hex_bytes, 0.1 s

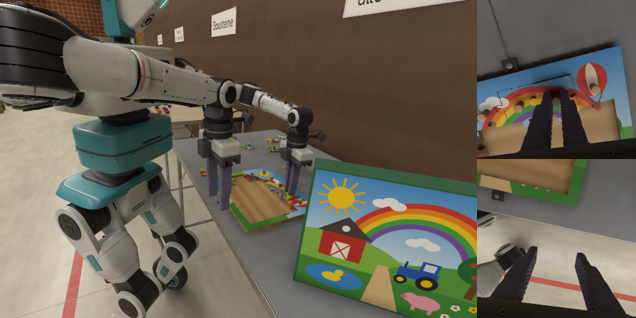R -38 330 504, 0 100 0, 49 0 -87, 58. L 198 422 711, 0 100 0, 33 0 -94, 12. Base. Camera 458, 2 40 92, 100 -4 0

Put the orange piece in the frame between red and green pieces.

8008008008008008008C47FD80081B800800800FFD800800800
